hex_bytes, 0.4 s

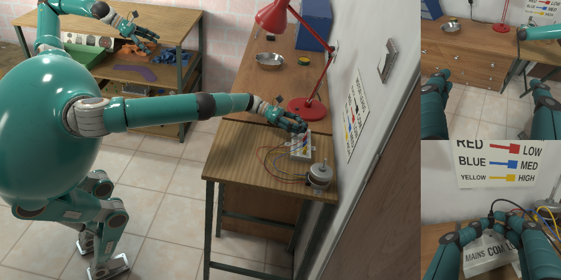R 367 730 967, 86 11 -51, -50 -8 -86, 6, tips 0 -11 145, 12 12 146, -12 11 147. L -230 580 1315, 83 55 -7, -7 -3 -100, 126, tips 0 75 145, 12 -74 147, -12 -74 147. Base. Camera 797, 2 64 77, 100 -3 0

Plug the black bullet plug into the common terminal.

7867F982F800800800FFF800800800800800800800800800800800800800800800000800800800800800800800800800800800800
